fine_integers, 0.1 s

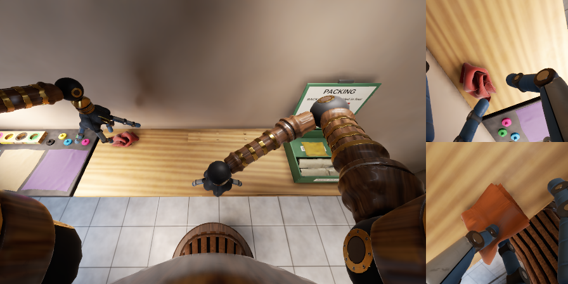R 390 -19 68, 20 0 -98, -98 0 -20, 0, tips 0 -9 182, 115 0 177, 0 10 184, -115 0 177. L 601 524 197, 0 0 -100, -94 -34 0, 49, tips 0 35 179, 145 0 159, 0 -34 179, -144 0 160. Base. Head 0 56. Camera 108 3 872, 56 0 -83, 0 -100 0
38999,-1906,6752,-21104,21212,-2175,0,0,-871,18248,11526,-3,17717,-6,1038,18373,-11538,37,17694,60113,52412,19710,25707,-18031,75,4936,0,3464,17891,14477,-3,15876,19,-3432,17884,-14364,-4,15973,0,0,0,-11,9781

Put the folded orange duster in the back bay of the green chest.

39845,-2049,8604,-20966,21070,-2443,0,0,1379,16956,11535,-3,17748,-7,-2138,16475,-11523,37,17677,60102,52435,19707,25706,-18031,78,4950,0,3385,17889,14560,-3,15838,20,-3370,17877,-14630,-4,15695,5,-1,1,-7,9779
